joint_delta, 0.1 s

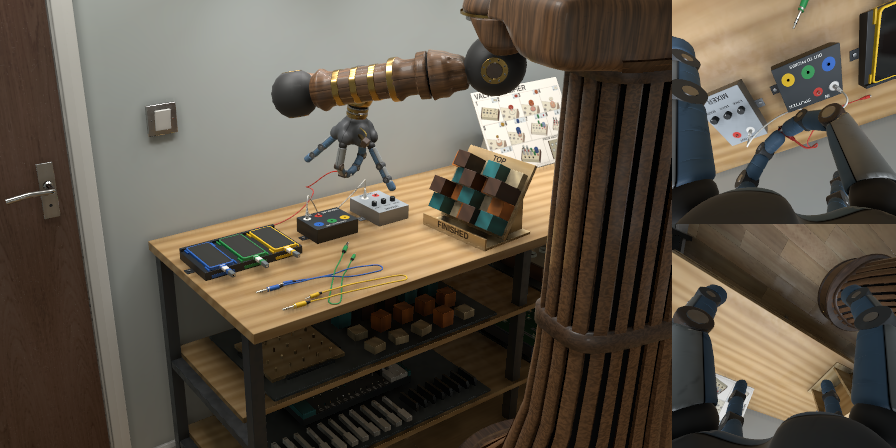R joints 100 83 -89 134 86 -96 -57, 411 -497 283, 0 0 -100, 0 100 0, 195, tips 0 -110 179, 109 0 179, 0 109 179, -109 0 179. L joints 56 79 -100 105 69 -85 -2, 678 318 155, 9 10 -99, -60 80 3, 3, tips 0 10 162, 139 0 164, 0 -12 162, -140 0 163. Torso joints 405. Base. Camera -1331 1166 938, 85 -34 -39, -38 -93 -1

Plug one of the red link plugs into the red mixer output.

Rt500500500i500500500m500500500r500500500 L519477478559463488627497t500497498i500500500m500505497r500500500 B500500500
